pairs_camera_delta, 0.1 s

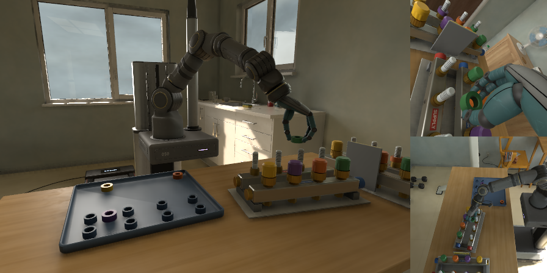R 250 2 658, 0 98 21, 93 7 -35, 25, tips 13 20 104, 21 58 105, 5 58 105. Base. Camera 307, 0 -98 -21

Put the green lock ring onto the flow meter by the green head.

position x=+63 y=-4 z=+26 rotation rx=+0.0 ry=-0.5 rz=+0.0 grip=-15 thumb thumb_x=+1 thumb_y=+14 thumb_z=-3 index index_x=-1 index_y=-7 index_z=-2 middle middle_x=+0 middle_y=-7 middle_z=-2 | base forward=+0 left=+0 turn_left=+0.0
